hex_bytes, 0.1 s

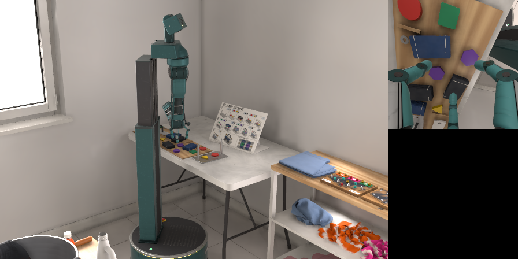R -113 1196 3361, 1 100 -1, -93 0 -36, 95, tips 0 -56 152, 49 28 152, -48 28 152. Base. Camera 1288, 0 32 95, 100 0 0

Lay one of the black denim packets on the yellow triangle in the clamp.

7318AA8497FD8027B859E800800800800800800800800800800800800
